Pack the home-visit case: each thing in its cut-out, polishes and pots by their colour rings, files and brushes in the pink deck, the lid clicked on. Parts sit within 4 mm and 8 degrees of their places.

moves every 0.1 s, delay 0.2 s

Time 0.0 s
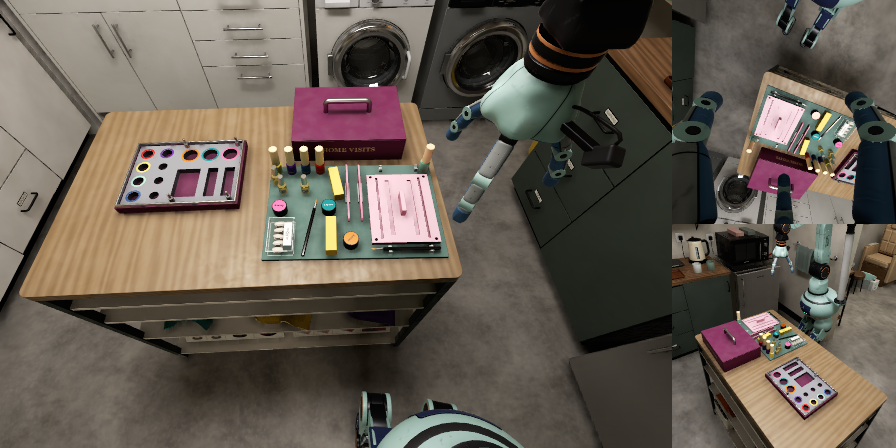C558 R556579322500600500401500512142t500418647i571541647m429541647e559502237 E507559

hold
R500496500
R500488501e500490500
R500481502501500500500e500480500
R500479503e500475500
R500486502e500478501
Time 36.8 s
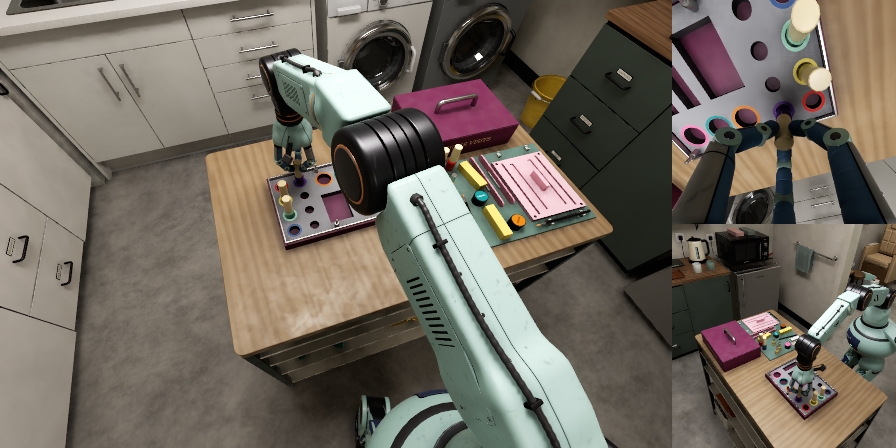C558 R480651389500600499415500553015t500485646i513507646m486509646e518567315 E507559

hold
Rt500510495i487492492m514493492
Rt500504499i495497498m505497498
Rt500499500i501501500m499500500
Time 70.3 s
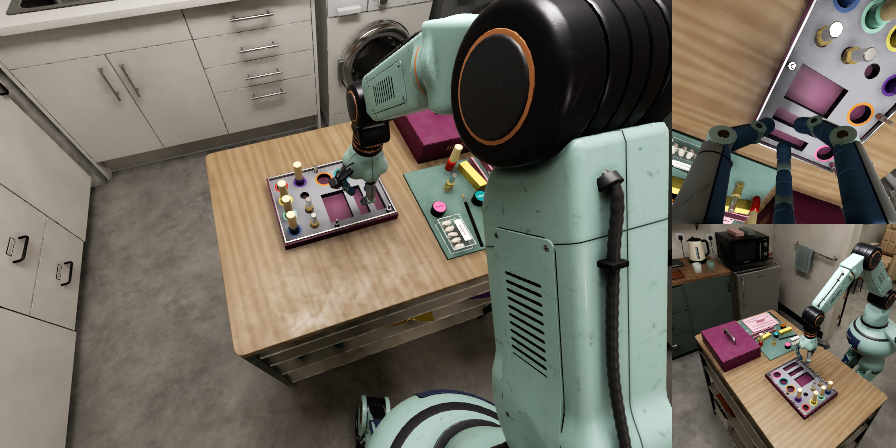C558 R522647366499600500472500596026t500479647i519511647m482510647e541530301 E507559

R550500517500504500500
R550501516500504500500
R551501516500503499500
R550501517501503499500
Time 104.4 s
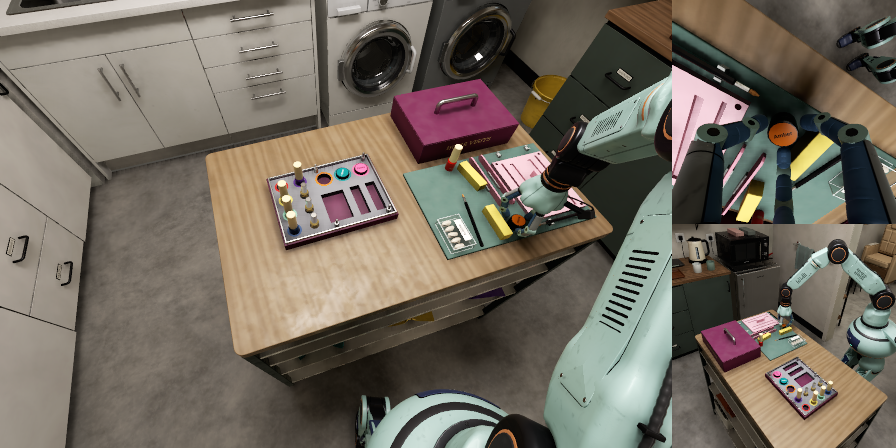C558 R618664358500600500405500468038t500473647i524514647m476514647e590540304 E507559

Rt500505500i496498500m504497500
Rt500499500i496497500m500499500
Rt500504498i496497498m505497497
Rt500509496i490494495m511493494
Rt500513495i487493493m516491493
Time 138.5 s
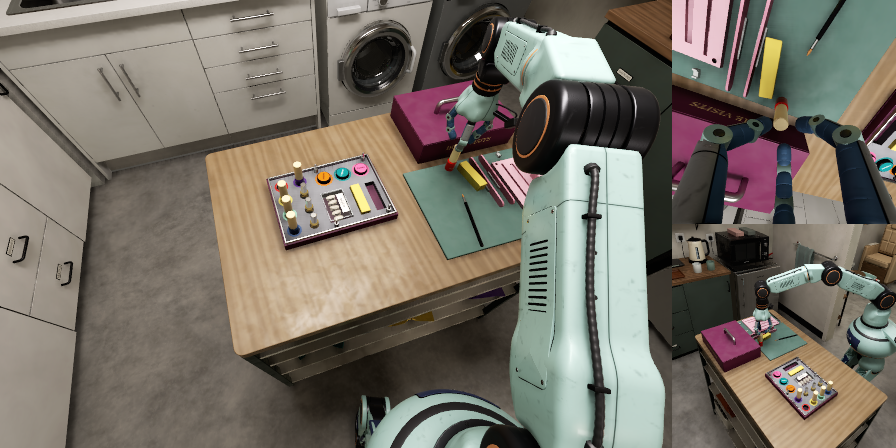C558 R585642404499600500401499485032t500476647i521512646m479512646e572560321 E507559

hold
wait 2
R500505501
R500510501
R500515501
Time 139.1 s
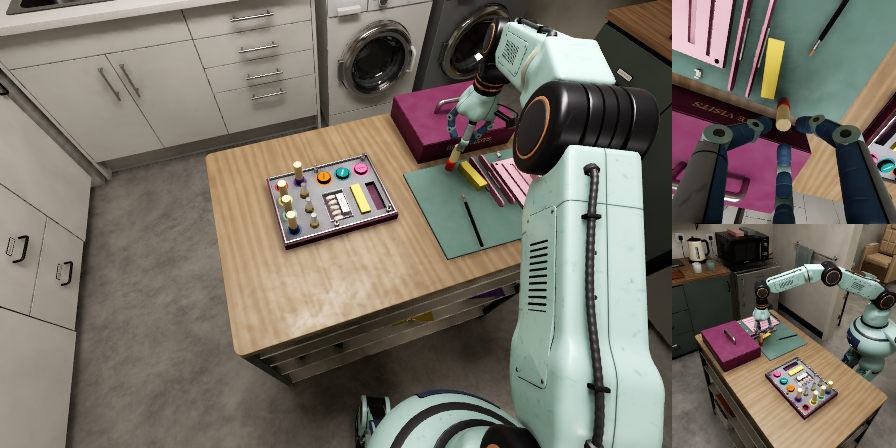C558 R585642405500600500401500485032t500476647i521512646m479512646e572561321 E507559

R500517500
R500515500
R500509500
R500505500
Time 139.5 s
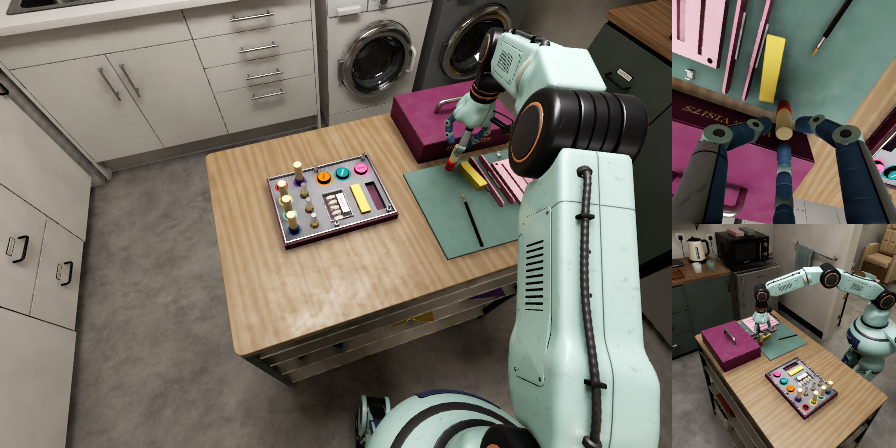C558 R585649405500600500401500485032t500476647i521512646m479512646e572564322 E507559

hold
hold
hold
Rt500505500i496498500m504498500
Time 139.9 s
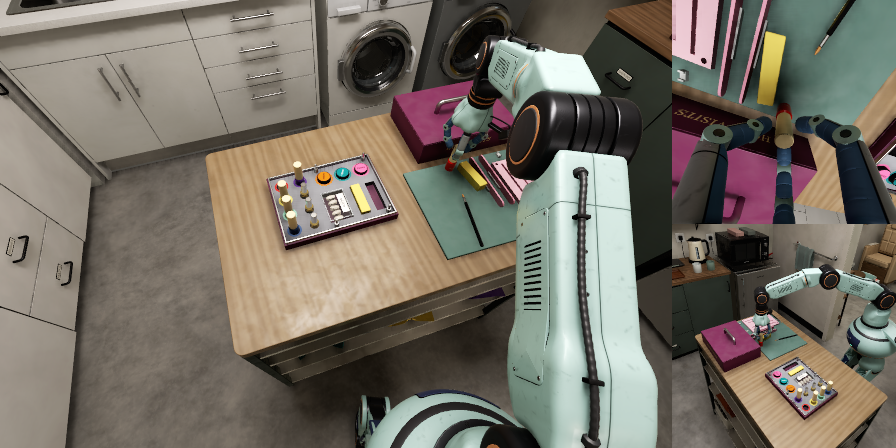C558 R585651405500600500401500485032t500476647i521512646m479512646e572565323 E507559

hold
Rt500505500i496498500m504498500
Rt500505500i496498500m504498500
Rt500505500i496498500m504498500
Rt500505500i496497500m504497500
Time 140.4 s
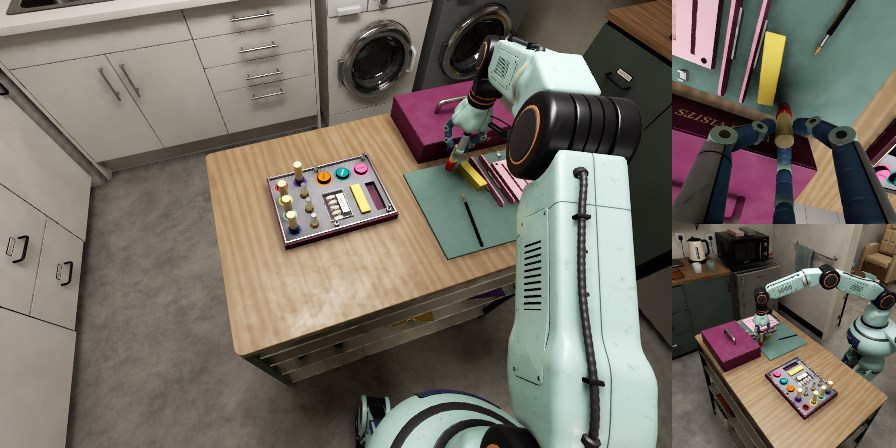C558 R585651405500600500401500485022t500482647i516510647m484510646e572564323 E507559

Rt500500499i500499500m502499500
Rt500505497i493496496m507496496
Rt500511494i486492491m513492492
Rt500516492i481489488m518489488
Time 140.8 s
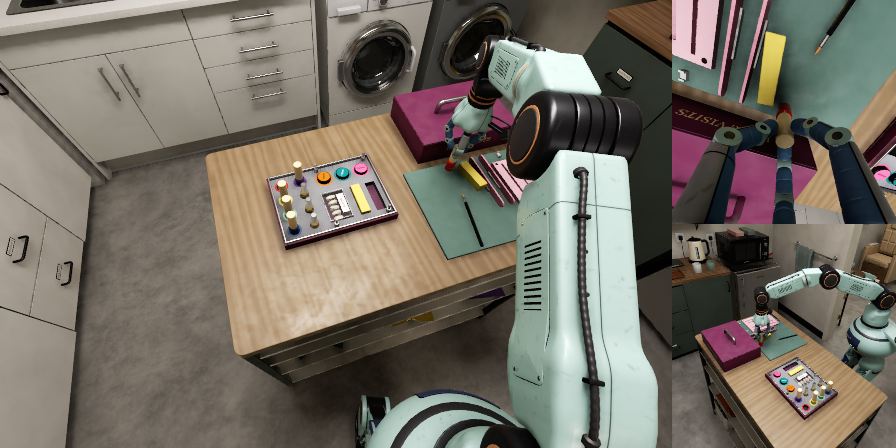C558 R585651405500600500401500485018t500484646i515508647m486509647e572564323 E507559

R500496499i482490489m517490489
R499488498
R498483489t500514493m516490490
R496483474
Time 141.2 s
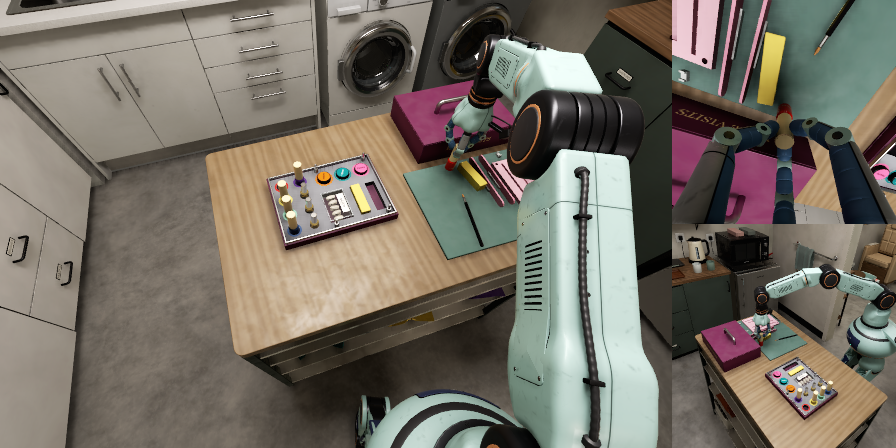C558 R585649404500600500401500485015t500485646i514508646m487508645e572563322 E507559

R494487466
R494493467499500500500
R496498475
R498499486
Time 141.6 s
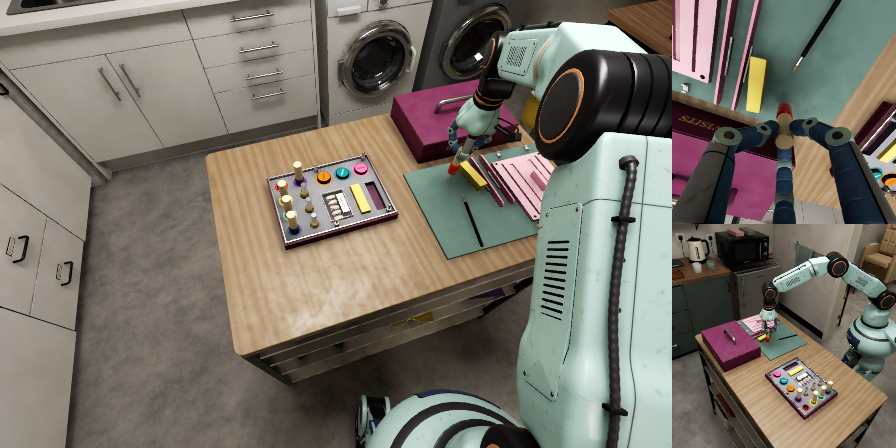C558 R583643392500600500401500485015t500485646i514508646m487508645e570545314 E507559

R499500494
R500500498
hold
hold
